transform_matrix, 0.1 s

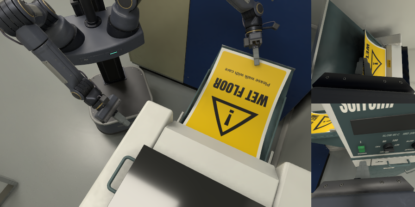R 572 39 843, 55 55 -63, 71 -71 0, 0. L 487 654 890, 83 -17 -53, 42 -42 80, 2. Camera 1006 88 1693, -49 9 -86, 28 96 -6
right matrix: 0.448 0.706 0.549 0.572 0.445 -0.709 0.548 0.039 0.776 -0.001 -0.631 0.843; gripper: 0.000
left matrix: 0.362 0.420 0.832 0.487 0.889 -0.425 -0.172 0.654 0.281 0.802 -0.527 0.890; gripper: 0.002

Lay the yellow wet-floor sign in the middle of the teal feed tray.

right matrix: 0.448 0.706 0.549 0.572 0.444 -0.709 0.548 0.038 0.776 -0.001 -0.631 0.843
left matrix: 0.357 0.431 0.829 0.472 0.889 -0.428 -0.160 0.669 0.286 0.794 -0.536 0.874; gripper: 0.000
